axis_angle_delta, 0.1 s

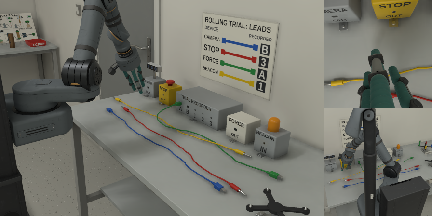R 574 191 97, 42 18 -89, 61 -78 13, 37. Base. Camera -222 -1114 604, 54 76 -37, 82 -58 0

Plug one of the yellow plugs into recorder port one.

position: -1.5 4.8 -0.5; rotation: -0.25 -0.04 0.97 14.0
base: 0.0 0.0 0.0
